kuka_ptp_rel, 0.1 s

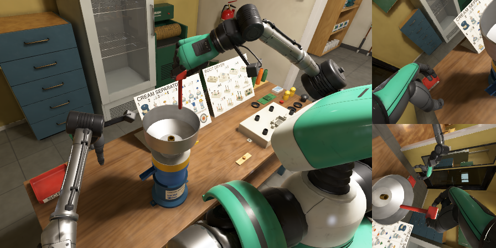R joints 127 4 -66 80 91 -72 -26, 457 187 1285, 63 9 -77, -14 99 0, 19, tips 16 23 124, 15 69 125, 6 45 63, -10 43 56, -22 42 51. L joints 65 109 -40 117 92 -67 26, 440 451 1071, 0 0 -100, -99 -16 0, 57, tips 15 -11 124, 24 -83 125, 6 -83 125, -10 -40 66, -21 -39 60. Torso joints 219. Camera -80 401 1586, 70 -31 -64, -36 -93 6

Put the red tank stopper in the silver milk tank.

R: PTP_REL {A1 -2.77, A2 0.90, A3 -0.01, A4 2.77, A5 -0.65, A6 2.47, A7 -2.67}
R: GRIP(3.7)
L: PTP_REL {A1 -0.08, A2 -0.17, A3 0.18, A4 0.01, A5 -0.14, A6 -0.17, A7 0.15}
L: GRIP(56.6)
